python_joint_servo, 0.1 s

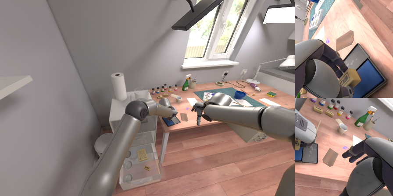R joints -13 28 106 -63 23 54, 605 -174 957, 0 0 -100, 100 10 0, 106, tips 16 -12 136, 28 115 137, 5 116 138, -18 116 134. L joints -20 61 80 -57 14 7, 695 1 811, 23 25 -94, -61 79 6, 25, tips 17 -30 137, 24 -72 138, 5 -72 138, -13 -66 134. Camera 54 24 1460, 78 22 -59, 27 -96 0
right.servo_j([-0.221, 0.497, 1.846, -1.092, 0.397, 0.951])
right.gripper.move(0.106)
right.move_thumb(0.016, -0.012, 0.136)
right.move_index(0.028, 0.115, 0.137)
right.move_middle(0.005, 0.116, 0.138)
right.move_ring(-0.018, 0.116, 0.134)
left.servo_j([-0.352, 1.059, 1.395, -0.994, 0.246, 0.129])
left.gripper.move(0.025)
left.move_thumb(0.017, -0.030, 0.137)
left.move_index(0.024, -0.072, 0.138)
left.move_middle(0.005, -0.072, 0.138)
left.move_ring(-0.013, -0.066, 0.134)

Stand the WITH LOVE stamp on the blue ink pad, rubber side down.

left.servo_j([-0.349, 1.060, 1.400, -1.012, 0.239, 0.144])
left.gripper.move(0.011)
left.move_thumb(0.018, -0.045, 0.132)
left.move_index(0.023, -0.062, 0.135)
left.move_middle(0.005, -0.066, 0.136)
left.move_ring(-0.013, -0.065, 0.134)
